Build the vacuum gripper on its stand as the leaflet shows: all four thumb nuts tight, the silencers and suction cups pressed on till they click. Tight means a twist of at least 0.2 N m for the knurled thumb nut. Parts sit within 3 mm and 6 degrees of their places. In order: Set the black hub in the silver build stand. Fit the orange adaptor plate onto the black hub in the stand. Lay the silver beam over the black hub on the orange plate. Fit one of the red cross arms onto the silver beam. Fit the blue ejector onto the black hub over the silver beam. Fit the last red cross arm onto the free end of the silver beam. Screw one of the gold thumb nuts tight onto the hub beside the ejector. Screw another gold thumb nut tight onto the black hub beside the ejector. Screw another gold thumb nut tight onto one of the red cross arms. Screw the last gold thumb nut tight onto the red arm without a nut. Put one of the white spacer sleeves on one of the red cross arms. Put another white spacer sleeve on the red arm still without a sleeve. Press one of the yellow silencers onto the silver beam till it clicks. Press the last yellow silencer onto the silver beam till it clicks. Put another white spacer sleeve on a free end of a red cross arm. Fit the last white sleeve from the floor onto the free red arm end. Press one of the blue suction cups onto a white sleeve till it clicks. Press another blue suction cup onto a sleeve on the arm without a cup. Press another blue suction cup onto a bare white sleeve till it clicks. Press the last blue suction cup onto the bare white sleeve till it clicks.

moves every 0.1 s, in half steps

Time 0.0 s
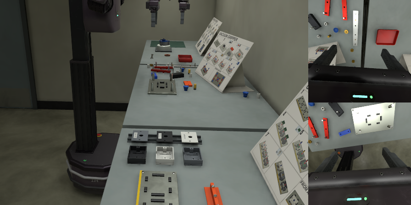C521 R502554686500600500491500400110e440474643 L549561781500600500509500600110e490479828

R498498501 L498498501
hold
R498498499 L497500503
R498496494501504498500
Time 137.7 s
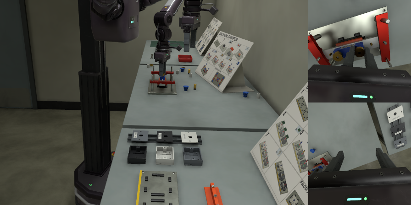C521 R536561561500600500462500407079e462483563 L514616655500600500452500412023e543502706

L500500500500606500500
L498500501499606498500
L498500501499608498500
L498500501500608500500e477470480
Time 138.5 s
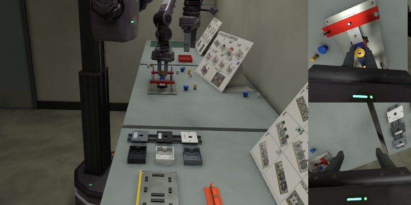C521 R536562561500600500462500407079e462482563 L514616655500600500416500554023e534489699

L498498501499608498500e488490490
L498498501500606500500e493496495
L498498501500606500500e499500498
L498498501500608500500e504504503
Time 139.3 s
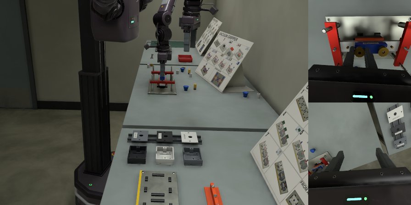C521 R536561561500600500462500407079e462482563 L514616655500600500507500600025e532487698

L499498503500410500500
L500500504500394500500
L500500504499392498500
L499498503499392498500
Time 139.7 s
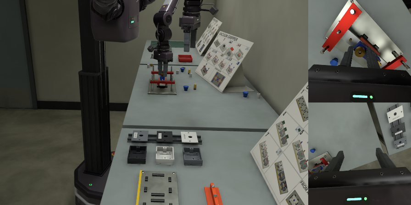C521 R536562561500600500462500407079e462483563 L514616655500600500434500575031e537493702

L496498502500392500500e521528514
L497500504500392500500
L499500503499392498500
L501500502499392498500
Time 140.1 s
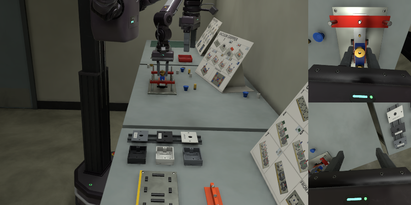C521 R536562561500600500462500407079e461482562 L514616655501600500400501501031e542500705

L499500503498394501500e513528513
L499498503498394501500
L497498504500392500500
L496500502500392500500
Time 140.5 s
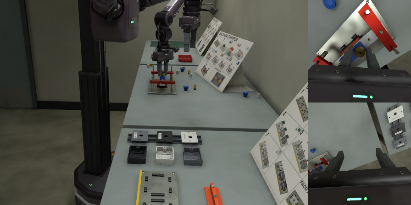C521 R536561561500600500462500407079e462483563 L514616655500600500431500427031e545507709

L498500501500392500500e511530508
L499498503500392500500
L499500503500394500500
L499500503500394500500e506528508
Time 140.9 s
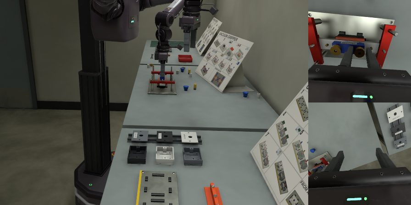C521 R536562561500600500462500407079e462482562 L514616655500600500506500400031e548513711

L498498501500392500500
L499498503499392498500
L496500502500392500500e505522506
L496500502500392500500e497498495
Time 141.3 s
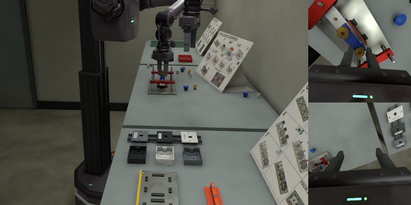C521 R536561561500600500462500407079e461482562 L514616655500600500578500438031e549519713

L499500503500392500500e499496498
L497498504500394500500e502506504
L499498503500392500500e499496498
L499500503500392500500
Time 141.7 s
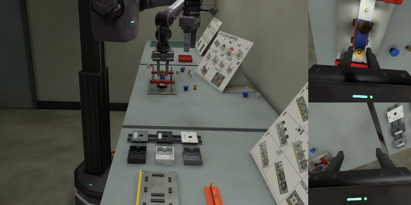C521 R536562561500600500462500407079e462483563 L514616655501600500599499516031e548518712

L498498501500400500469e502514504
L497500504500434500500
L499498503500468500500
hold
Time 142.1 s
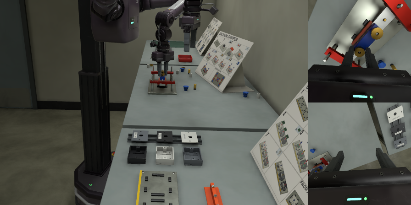C521 R536561561500600500462500407079e461483563 L514616655500600501583500555023e549521713

hold
hold
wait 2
L497500504499516498500
L497502504500538500500
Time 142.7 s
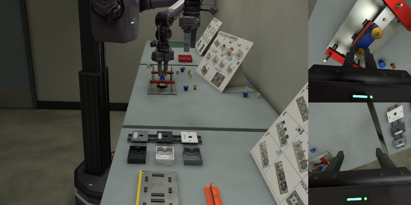C521 R536562561500600500462500407079e461483563 L514616655500600500586499551022e549520713

L499502503500568500500
L499502503500594500500e496476491
L499502503500606500500
L499502503500608500500
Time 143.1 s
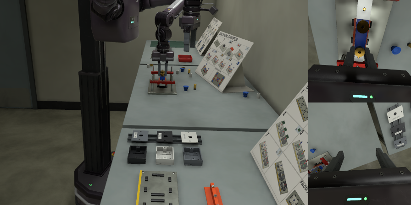C521 R536561561500600500462500407079e462483563 L514616655500600500599500488022e548516711

L499502503500606500500e493470490
L499500503500606500500
L499500503500606500500
L499500503500606500500
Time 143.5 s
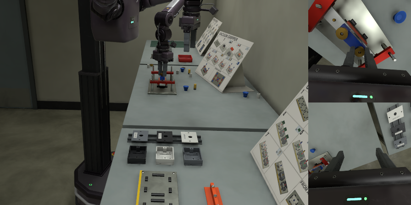C521 R536562561500600500462500407079e462483563 L513616655500600500560500420022e546510709

L501500502500608500500e488470486
L501500502499608498500
L499500503499608498500
L501500502499608498500e482470482
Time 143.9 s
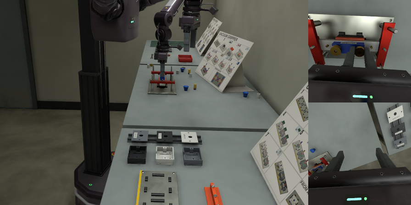C521 R536561561500600500462500407079e462482563 L513616655500600500481500402022e544504707

L501500502500606500500
L500500500499606498500
L500500500499608498500
L500500500500608500500e479472481
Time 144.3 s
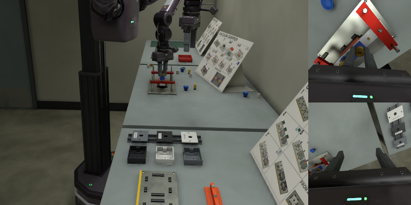C521 R536561561500600500462500407079e462483563 L514616655500600500415500447022e540497704

L500500500500606500500
L498500501499606498500
L498500501499608498500e473472478
L498500501500608500500
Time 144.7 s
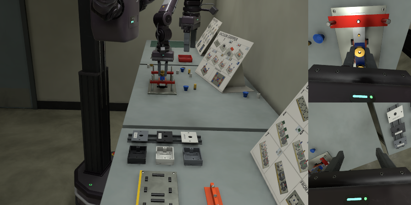C521 R536562561500600500462500407079e462482563 L514616655500600500403500526022e535490700

L498500501500606500500
L498500501499606498500e487490488
L498500501500608500500e495498494
L498500501500608500500e502504499
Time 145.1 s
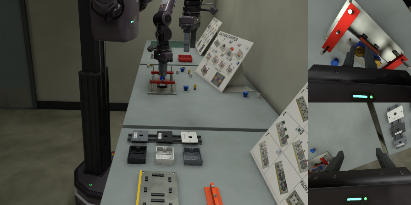C521 R536562561500600500462500407079e462482563 L514616655500600500453500588022e531487697

L496500502500608500500e505508502
L496500502500598500510e503504501
L496500502500554500509
L496500502500500500500
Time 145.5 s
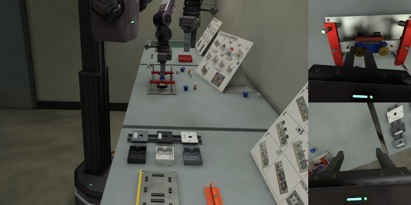C521 R536562561500600500462500407079e462483563 L514616655500600500516500599022e531487697

L496500502498448501500
L496500502498410501500
L499500503500394500500
L502500504500390500500
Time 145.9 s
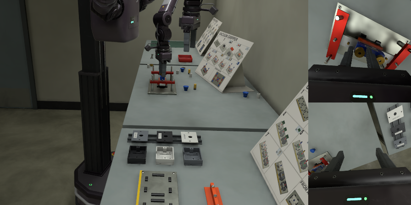C521 R536561561500600500462500407079e462483563 L513617655500600500460500592031e536492701

L499498503500392500500
L499498503500392500500
L499500503500392500500e517528512
L498500501499392498500
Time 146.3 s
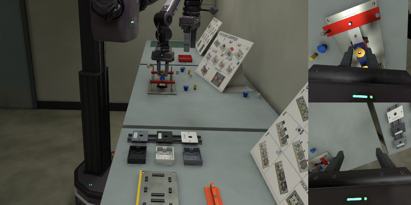C521 R536561561500600500462500407079e461483563 L514617655500600500405500532031e541498704

L498498501499392498500
L497498504500392500500
L499500503500394500500
L499500503500394500500e512526510
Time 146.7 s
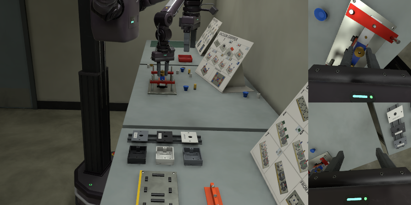C521 R536562561500600500462500407079e461483563 L514616655500600500412500452031e545506708

L499500503500392500500
L499500503499392498500
L496498502499392498500
L497498504500392500500e506524508
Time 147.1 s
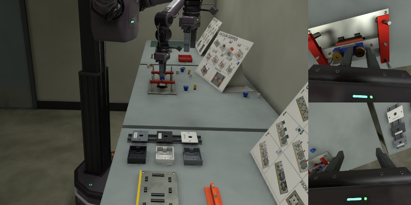C521 R536562561500600500462500407079e461482563 L514616655501600500476500403031e547512710

L499500503498392501500
L498500501500392500500
L499500503500394500500
L499498503500392500500e502516504
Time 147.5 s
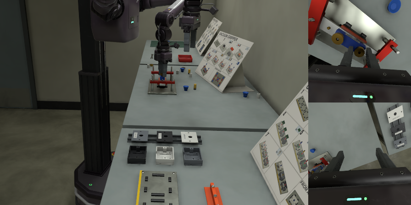C521 R536561561500600500462500407079e461483563 L514617655500600500555500417031e549518712

L497498504500392500500e499494498
L496500502500394500500
L498500501500392500500e499500498
L499500503500392500500e499494498
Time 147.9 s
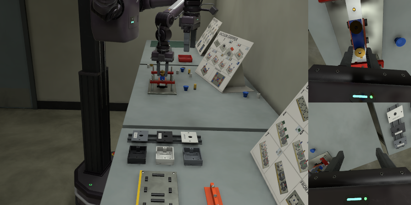C521 R536562561500600500462500407079e461483563 L514617655500600500599500485031e548518712

L499498503499394498500
L499498503498400501469
L499500503498432501500e504514507
L499500503500468500500
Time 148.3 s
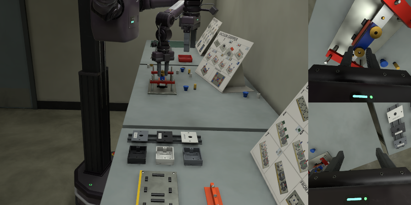C521 R536561561500600500462500407079e462482562 L514617655500600500586500551026e549521713

hold
L497500504500498500500
hold
hold
hold
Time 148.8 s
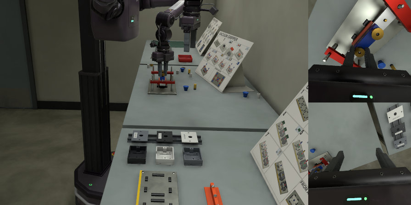C521 R536562561500600500462500407079e462482562 L514617655500600500583500556023e549521713

hold
L497500504500518500500
L497500504500538500500
L499500503500566500500
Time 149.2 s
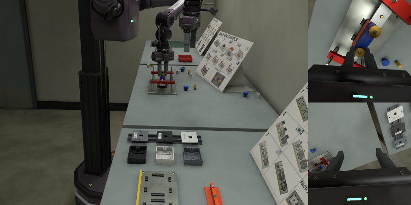C521 R536562561500600500462500407079e462482562 L514617655500600500593500537023e549520713

L499500503500594500500e496476491
L499500503500604500500
L499500503500608500500
L499500503499608498500e490472485
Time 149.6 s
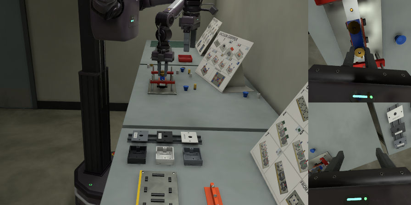C521 R536562561500600500462500407079e462482562 L514617655500600500591500459023e548515711

L499500503499608498500
L499500503500606500500
L499500503499606498500e487472484
L499500503499608498500
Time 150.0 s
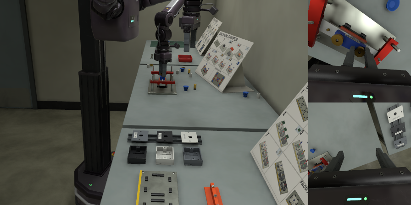C521 R536562561500600500462500407079e462482562 L514617655500600500532500405023e546508709

L499500503500608500500
L499500503500608500500e485470483
L498500501499606498500
L498500501499606498500
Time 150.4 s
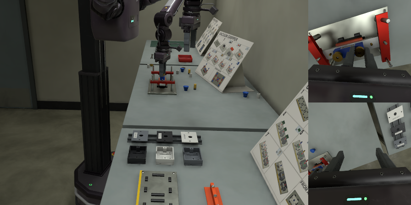C521 R536561561500600500462500407079e462482562 L514617655500600500453500412023e543501706

L498500501500608500500
L498500501500608500500e481470480
L498500501499608498500
L498500501499606498500
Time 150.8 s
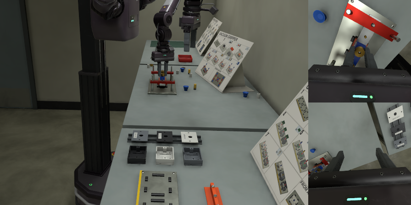C521 R536561561500600500462500407079e462482562 L514617655500600500403500475023e539495702

L498500501500606500500
L498500501500608500500e474472479
L498500501500606500500
L498500501500606500500e485486488
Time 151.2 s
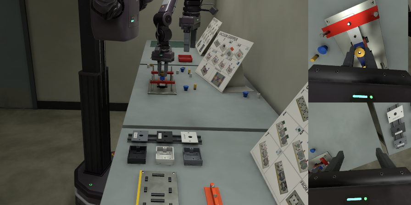C521 R536562561500600500462500407079e462482562 L514617655500600500416500554023e534489698

L498500501500608500500e492494493
L498500501500608500500e498498496
L498500501500606500500e498500496
L498500501500606500500e504504503
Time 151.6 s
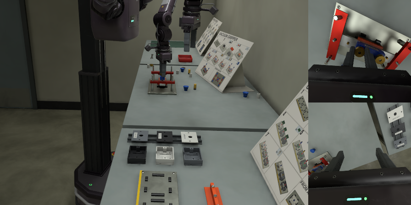C521 R536562561500600500462500407079e462482562 L514617655500600500482500598023e532487697

L498500501500598500510
L498500501500554500508
L496500502500502500500
L496500502500448500500
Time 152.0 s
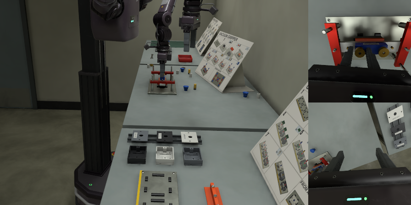C521 R536561561500600500462500407079e462482562 L513617655500600500507500600031e532487697

L499498503500410500500
L502498504500394500500
L500500504499392498500
L499500503499392498500
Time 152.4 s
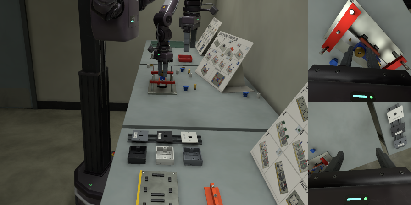C521 R536562561500600500462500407079e462482562 L514617655500600500433500575031e538493701

L498498501500392500500
L498498501500394500500
L499500503500394500500
L499500503500392500500e515526512
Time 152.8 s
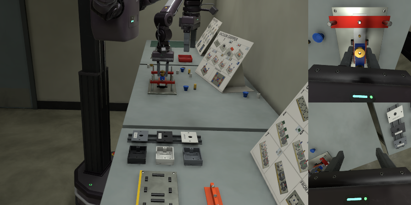C521 R536562561500600500462500407079e462482562 L514617655500600500400500502031e543501705

L497500504499392498500
L497498504499392498500
L496498502500392500500
L499500503500392500500
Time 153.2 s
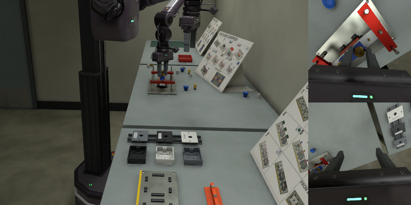C521 R536561561500600500462500407079e462482562 L514617655500600500431500427031e546507708

L499500503500394500500e510528511
L498500501500394500500
L498500501499392498500
L499498503499392498500
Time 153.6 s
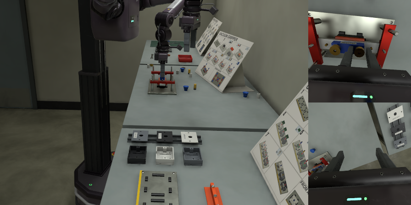C521 R536562561500600500462500407079e462482562 L514617655501600500507500400031e548514710

L499498503500392500500e507524510
L499500503500392500500
L499500503500392500500e503518505
L497500504500394500500e501498502
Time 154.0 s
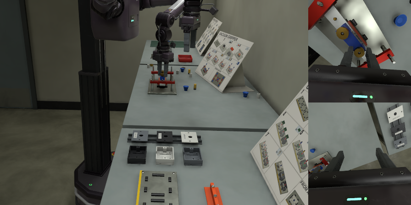C521 R536562561500600500462500407079e462482562 L514617655500600500578500438031e549519712

L497498504500394500500
L498498501500392500500e500500500
L499500503500392500500e499492498
L499498503499394498500
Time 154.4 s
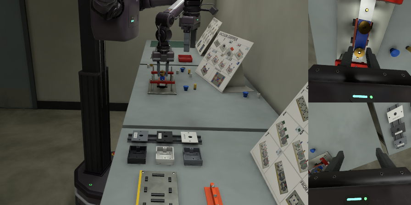C521 R536561561500600500462500407079e462482562 L514617655500600500599500515031e549518712

L498498501499400498469
L497500504498432501500
L499500503498468501500e499504503
L499500503500490500500
